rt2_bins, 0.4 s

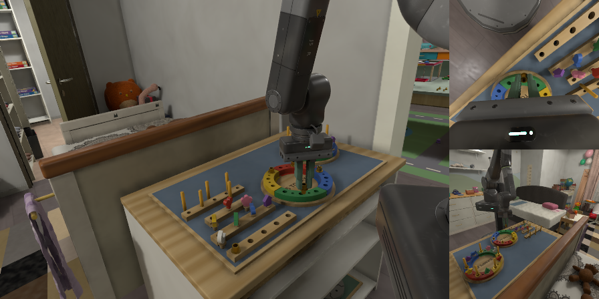R 333 255 85, 0 0 -100, -37 93 0, 13. Base. Camera -276 232 439, 87 32 -39, 31 -95 -9

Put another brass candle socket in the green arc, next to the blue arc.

0 160 107 123 128 128 128 255 128 128 128
